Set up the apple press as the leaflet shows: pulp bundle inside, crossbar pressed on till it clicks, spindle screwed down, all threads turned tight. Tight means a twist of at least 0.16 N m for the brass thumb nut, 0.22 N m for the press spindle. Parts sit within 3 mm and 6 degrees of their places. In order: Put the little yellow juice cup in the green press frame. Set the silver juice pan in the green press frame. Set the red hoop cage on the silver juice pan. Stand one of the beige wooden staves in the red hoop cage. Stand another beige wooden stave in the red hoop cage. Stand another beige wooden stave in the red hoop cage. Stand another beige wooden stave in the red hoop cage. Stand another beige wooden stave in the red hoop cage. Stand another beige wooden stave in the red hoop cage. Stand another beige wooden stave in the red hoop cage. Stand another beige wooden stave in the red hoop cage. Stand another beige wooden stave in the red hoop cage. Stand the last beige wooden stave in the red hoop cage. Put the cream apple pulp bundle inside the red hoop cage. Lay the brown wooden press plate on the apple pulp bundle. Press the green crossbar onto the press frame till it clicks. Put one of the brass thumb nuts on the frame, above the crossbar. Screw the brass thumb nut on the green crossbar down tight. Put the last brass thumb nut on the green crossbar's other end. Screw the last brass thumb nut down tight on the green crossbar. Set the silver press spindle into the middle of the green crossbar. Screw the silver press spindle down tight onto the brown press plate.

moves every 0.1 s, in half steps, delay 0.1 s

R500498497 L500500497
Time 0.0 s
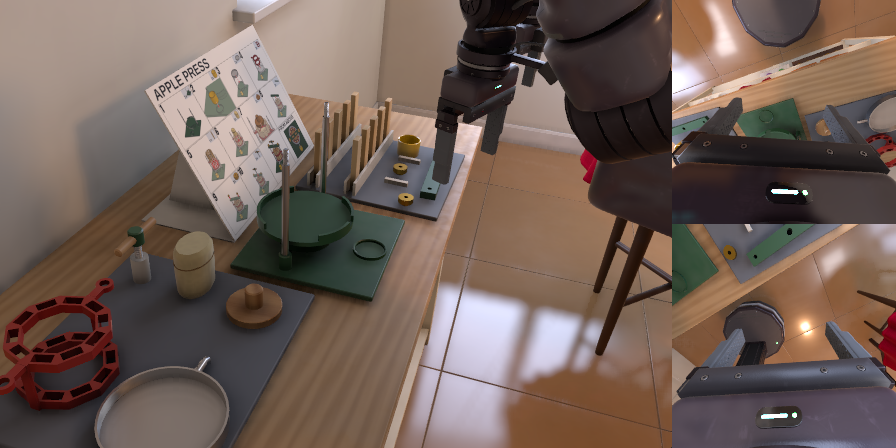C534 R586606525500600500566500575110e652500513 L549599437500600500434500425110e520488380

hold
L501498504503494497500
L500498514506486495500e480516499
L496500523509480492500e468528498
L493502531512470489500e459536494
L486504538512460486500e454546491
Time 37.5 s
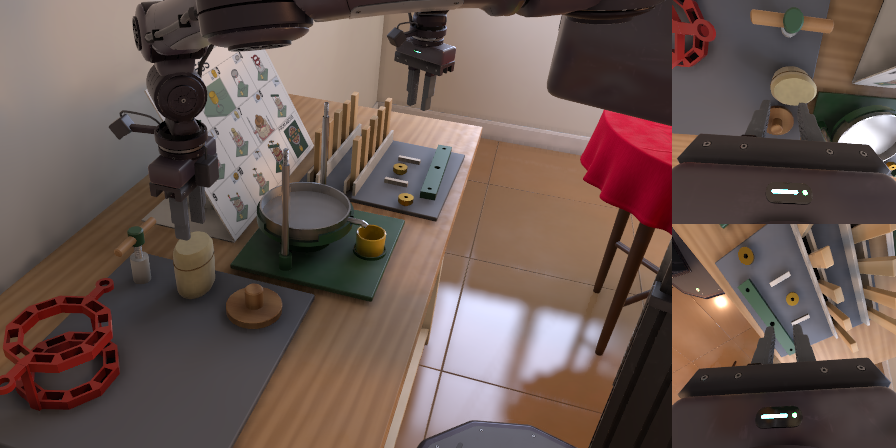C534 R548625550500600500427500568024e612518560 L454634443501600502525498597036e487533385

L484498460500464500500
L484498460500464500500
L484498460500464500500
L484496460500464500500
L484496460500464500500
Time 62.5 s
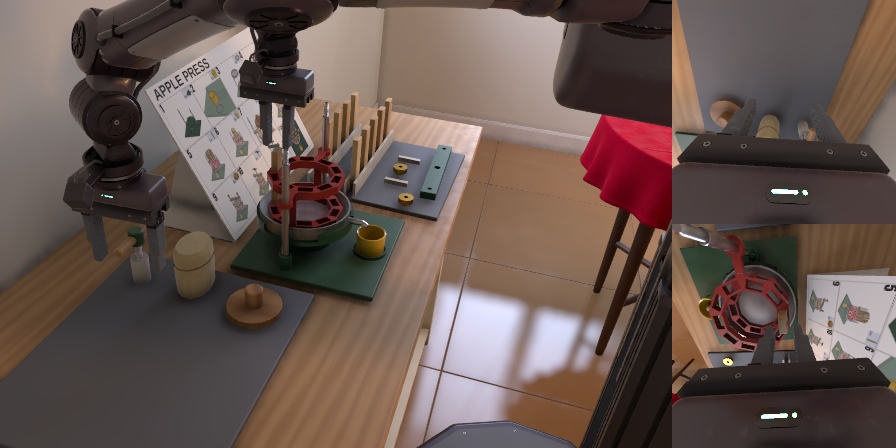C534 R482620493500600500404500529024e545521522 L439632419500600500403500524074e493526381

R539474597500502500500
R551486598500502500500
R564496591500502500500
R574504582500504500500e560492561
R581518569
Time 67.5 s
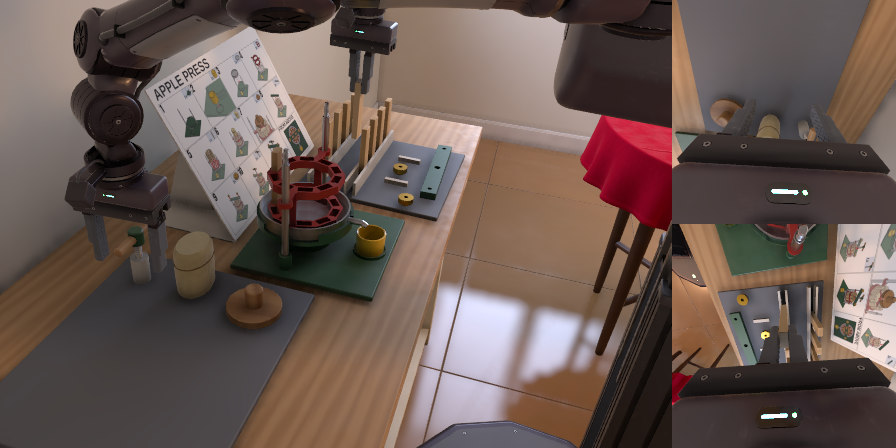C534 R517609532499600500407500536011e581511555 L439632420500600500403500524074e493527381

R478406471499512499500e478452477
R470412462499516499500e470438465
R459424451500522500500e456436450
R452438440500526500500e448446442
R446460433500530500500e438466437
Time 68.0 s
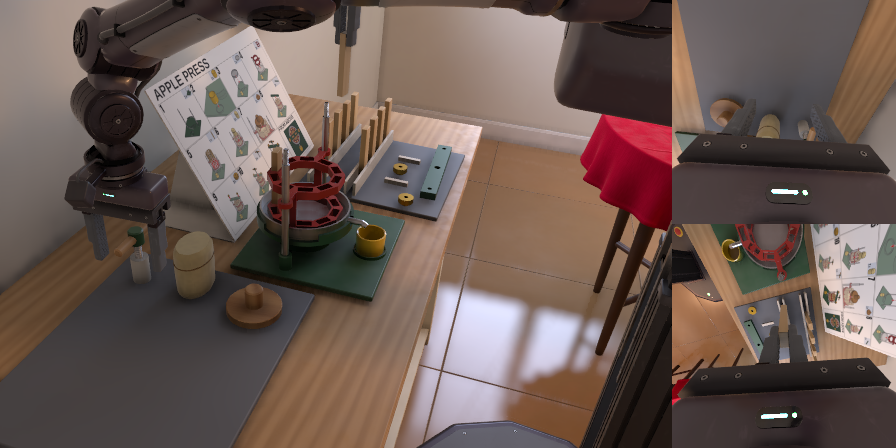C534 R507585522500600500414500551011e576497548 L439632420500600500403500524074e493526381

R440484430500534500500e430490437
R439512429500534500500
R443534433500532500500
R452554443500526500500
R465568456499520501500
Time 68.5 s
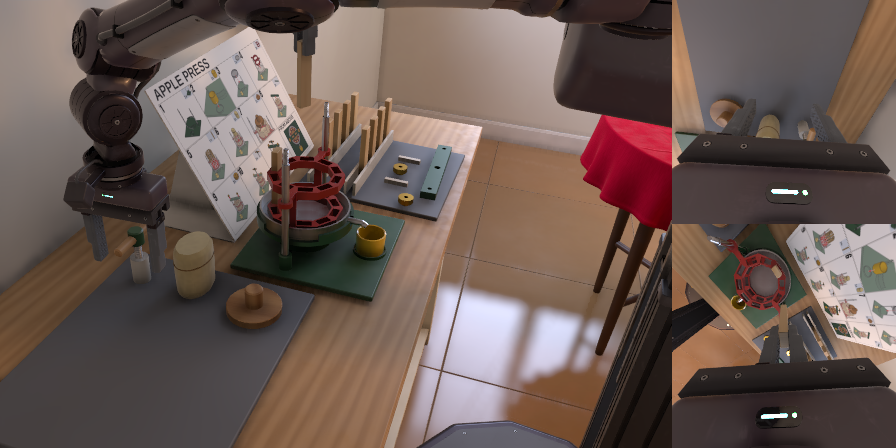C534 R490587503501600500434500575011e559495532 L439632419500600500403500524074e493526381

R481570474500512503500
R496564490
R501552499
R504536502499500501500
R504520502
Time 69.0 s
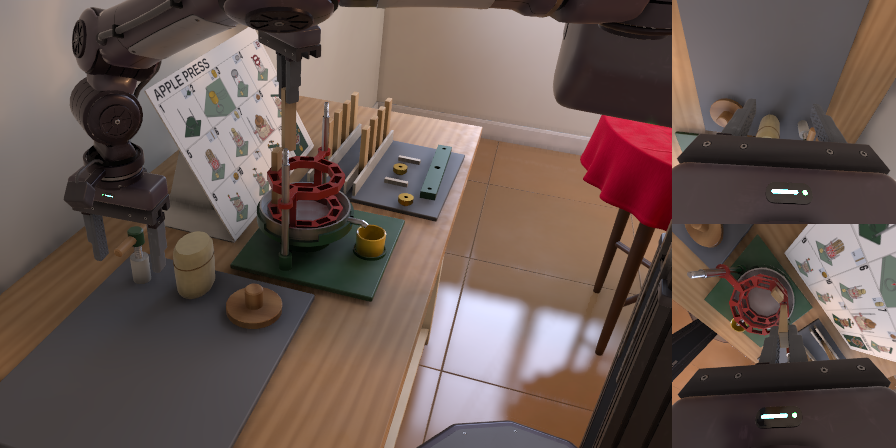C534 R486604497500600500439500580011e550507526 L439632420500600500403500524074e493526380

R504510502
hold
hold
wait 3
R506498503
hold
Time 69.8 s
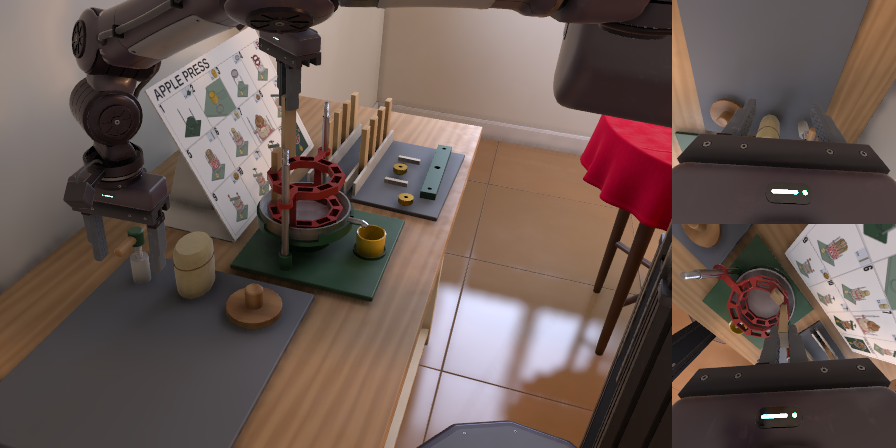C534 R486606497500600500439500580011e550509527 L439632419500600500403500524074e493526380

hold
hold
R504504502
R503512503
R503522503500502500500
R503532500
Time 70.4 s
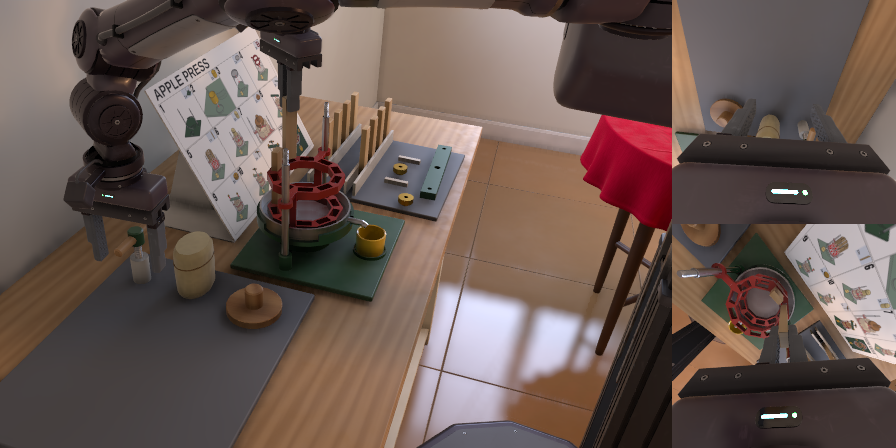C534 R486608498500600500439500580011e550509527 L439632419500600500403500524074e493526380

R504552499
R503568500
R503568500
R504556502
R504536502
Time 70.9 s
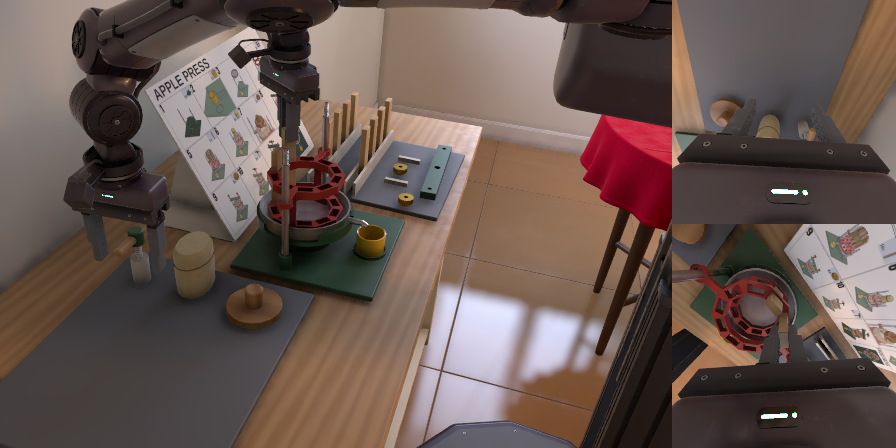C534 R486623498500600500440500580011e547519525 L439632419500600500403500524074e493526381

R506520500
R504510499
R503502500
hold
hold
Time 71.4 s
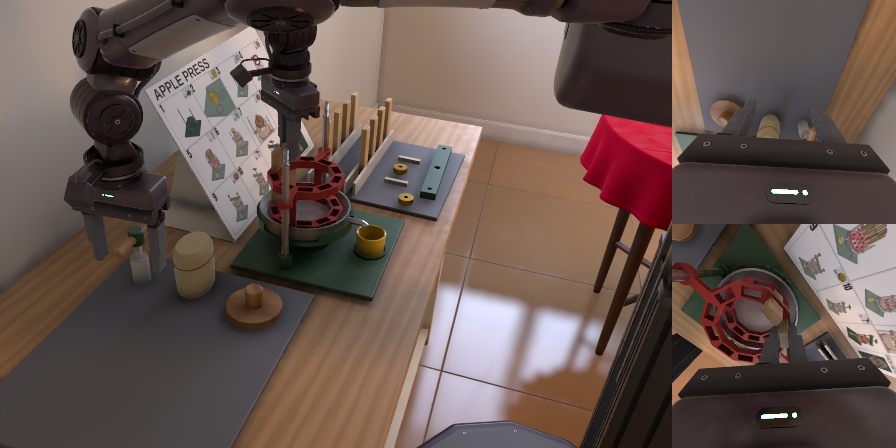C534 R487629498500600500440500580011e547522525 L439632419500600500403500524074e493526380

R503500500500500500513
hold
hold
hold
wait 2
R504494502
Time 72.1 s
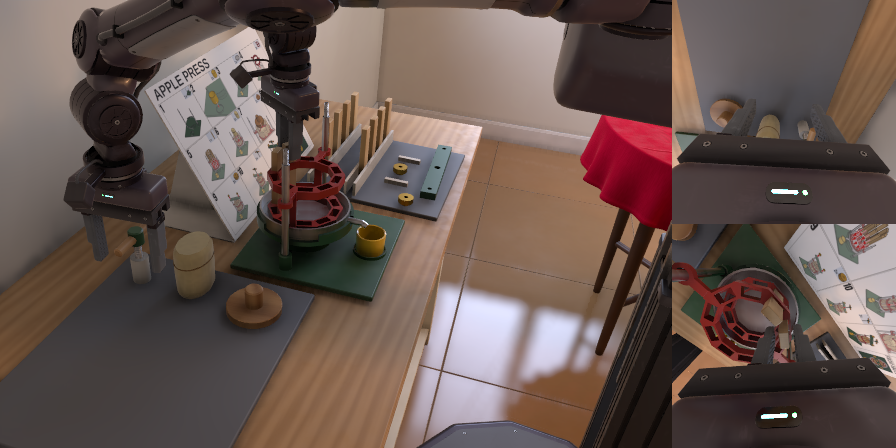C534 R486629498500600500440500580024e547523524 L439632419500600500403500524074e493526381

R504486502
R501468504
R500448508500498500500e503468503
R499448531500490500500e507466507
R494466569500482500500e511478514
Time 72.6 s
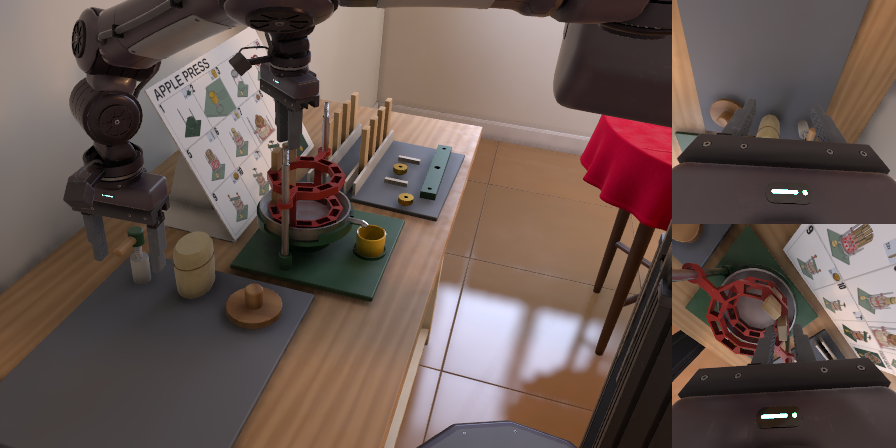C534 R486622499500600500440500580024e548518526 L439632419500600500403500524074e493526380

R496486595499476499500e511488514
R501498606500472500500e515506525
R512510604500470500500e520518533
R524516601500470500500e524524538
R535518596500472500500e528522539
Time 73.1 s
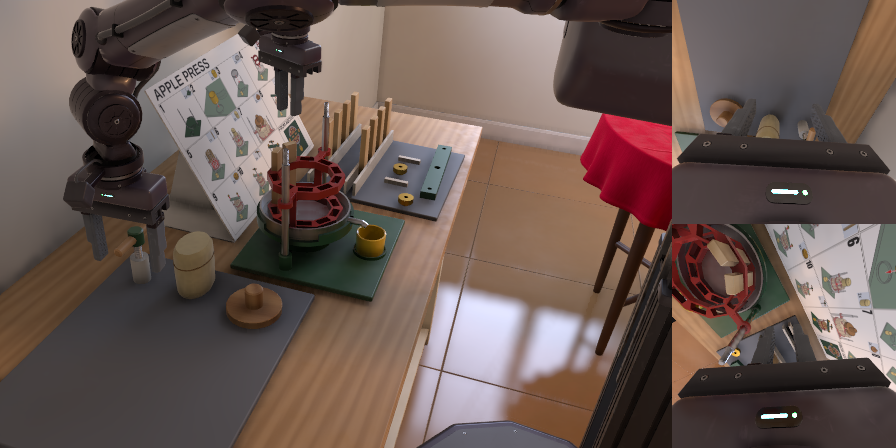C534 R485619523500600500423500563024e553516533 L439632420500600500403500524074e493526381

R545522592500472500500e533522541
R554530584500472500500e535522541
R558532574501474501500e540524537
R552536558501480501500e532526531
R541538541500486500500
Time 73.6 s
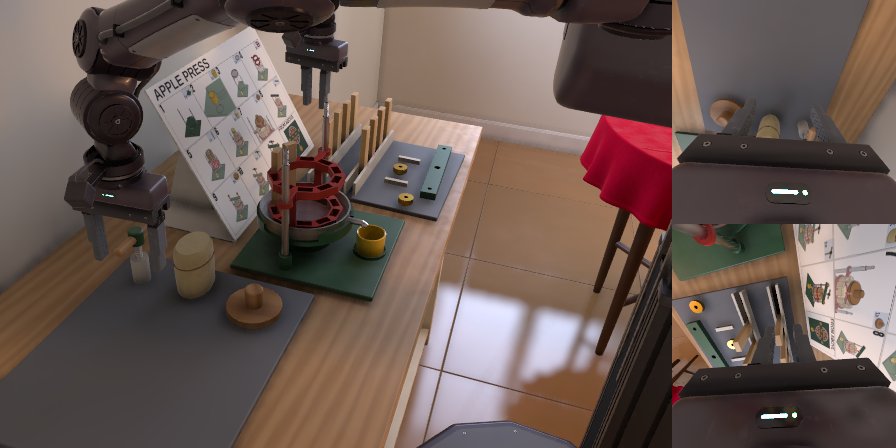C534 R498626548500600500409500540024e565521546 L439632420500600500403500524074e493526380

R528532524501492499500
R512520507
R504510499
hold
R501498499
